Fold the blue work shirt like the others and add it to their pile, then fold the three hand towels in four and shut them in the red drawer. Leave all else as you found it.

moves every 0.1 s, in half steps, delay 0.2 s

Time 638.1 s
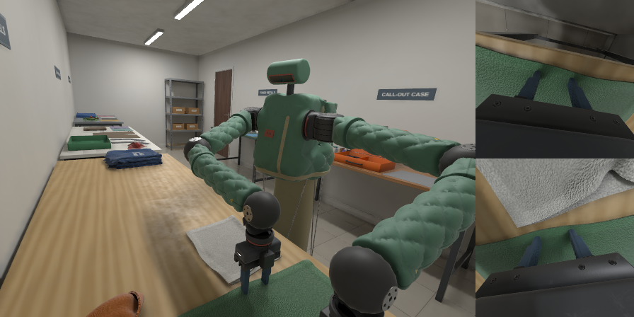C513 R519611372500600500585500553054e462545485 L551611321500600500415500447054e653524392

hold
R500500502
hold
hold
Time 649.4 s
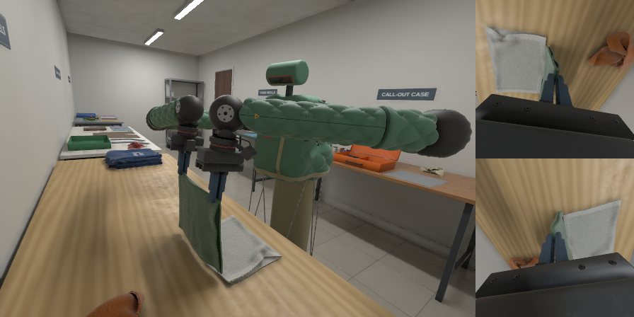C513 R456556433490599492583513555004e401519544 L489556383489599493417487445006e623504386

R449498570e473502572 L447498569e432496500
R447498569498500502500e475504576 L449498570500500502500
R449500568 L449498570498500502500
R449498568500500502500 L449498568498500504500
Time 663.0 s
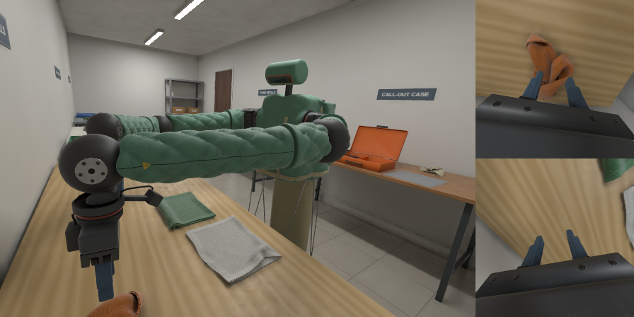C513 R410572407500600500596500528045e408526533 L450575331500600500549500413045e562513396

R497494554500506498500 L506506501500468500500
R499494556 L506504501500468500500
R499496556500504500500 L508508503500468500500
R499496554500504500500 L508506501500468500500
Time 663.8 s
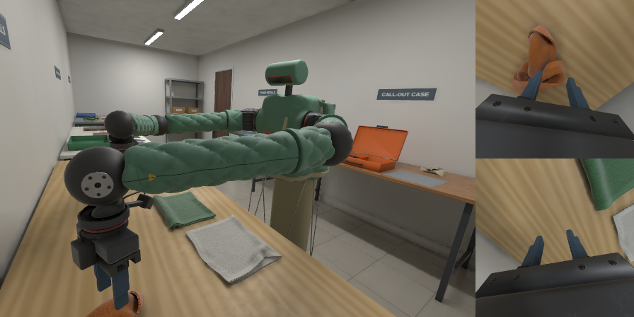C513 R409571430500600499598501522045e397527555 L453580330500600500583500445048e563515395

R499496554500504500500 L508506501500468500500
R499494556500504500500 L508508501500468500500e467514513
R499494556500504500500 L506506501500468500500
R501494554500504500500 L506504501500468500500
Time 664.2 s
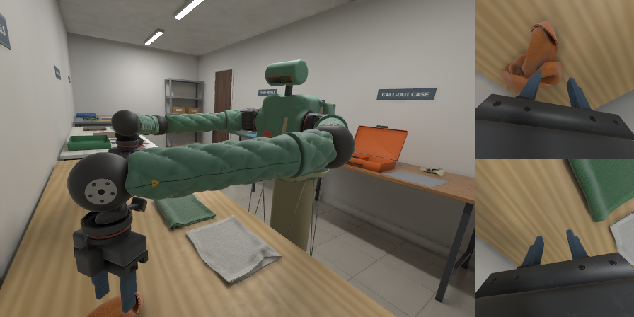C513 R409571441500600500598500519045e394528565 L454582330500600500594500466051e564516394

R501496554500506500500 L508508501500468500500
R499496554 L510508499500468500500
R499496552500504500500 L508508499498468500500
R499494554500504500500e495502534 L508508499498468500503
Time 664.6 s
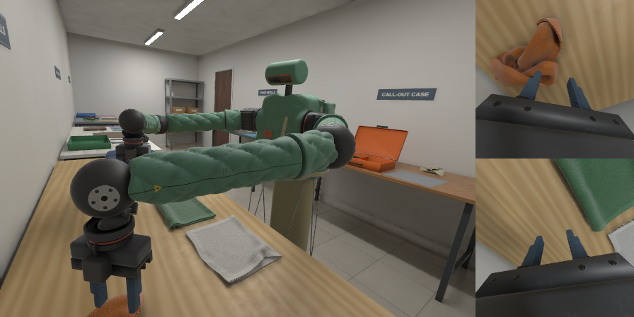C513 R408571452500600499599500515045e391529576 L455584330500600500599500489051e565517394

R501494554500504498500e494498538 L508506501500468500500
R501494554500504498500 L510504499500468502500
R499494554502506500500 L508506499500468502500
R499494554 L508508499500468500500e469512513
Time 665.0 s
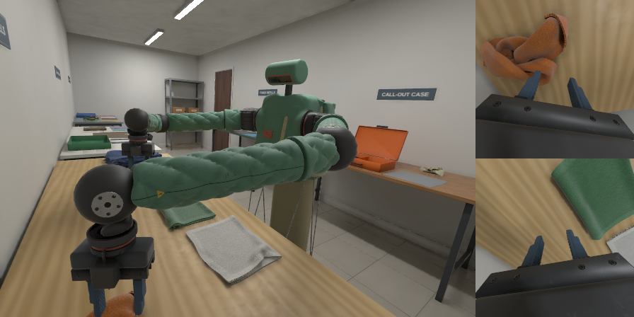C513 R408570463500600499599500513045e389528587 L456586329500600500599500513054e566518394

R501496552500504500500 L508508501500470500500
R501496554500504500500 L508506499500470500500
R501494554500504500500 L510510499500470500500
R501494556500504500500 L508516499500472500500
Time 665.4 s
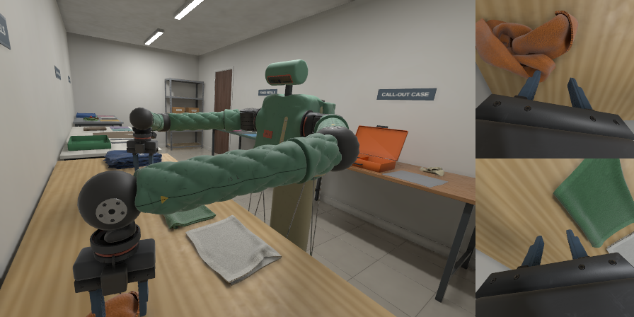C513 R407570473500600500600500510045e388528598 L457588329500600500594500533054e567518393

R502496564 L509530495500476500500
R506496569502502500500 L507542495500484500500
R505496573 L507558495500490500500
R506496569 L504566496
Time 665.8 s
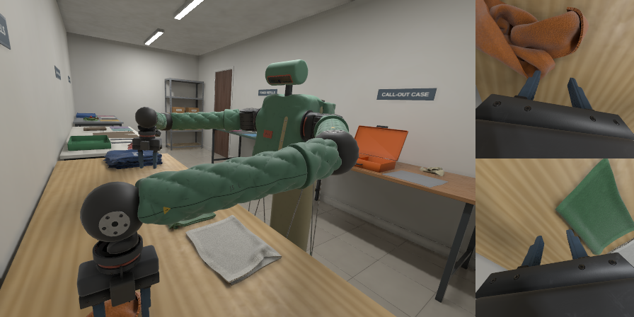C513 R407569486500600499600500507045e389528610 L458592328500600500586500551054e567520393

R504498559e506496547 L504564496500498500500e456544524
R506498541 L504550498
R505496529 L504534500
R504496516 L504522500
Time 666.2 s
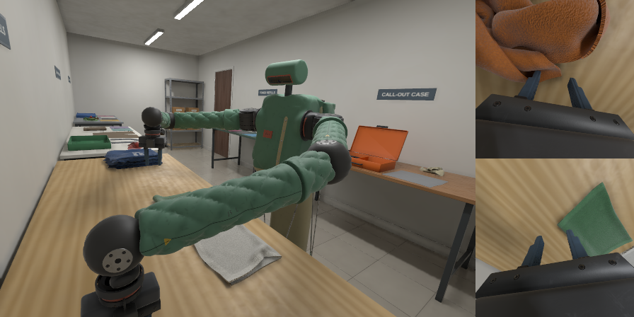C513 R408570501500600500600500507045e390527624 L459607327500600500583500555054e565528395

R501496506 L502508500
R502496502
hold
hold
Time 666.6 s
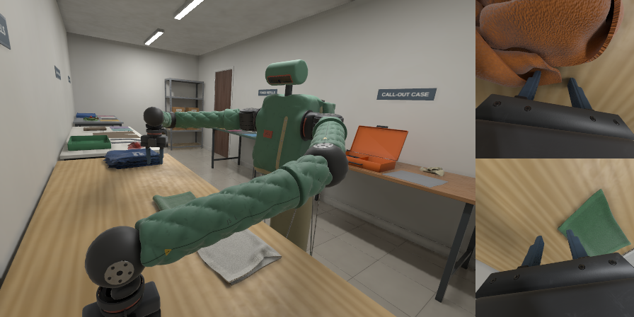C513 R408569504500600500600500507045e391526628 L459611327500600500583500555054e564530395

L504502502500500500503
L504502502500500500503
R504496498
R506494499
hold
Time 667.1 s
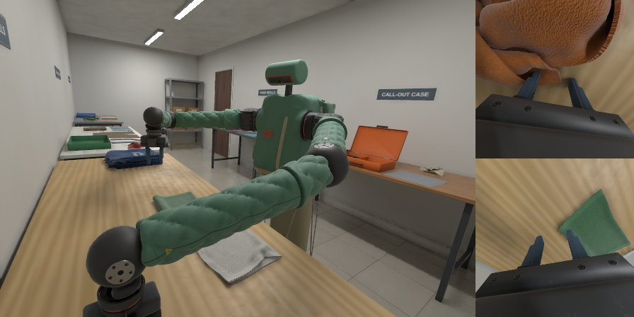C513 R408569504500600500600500506045e391526628 L459611327500600499583501555056e564530395

hold
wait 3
L502502500502500498495
L500502500502500498490
L498502500
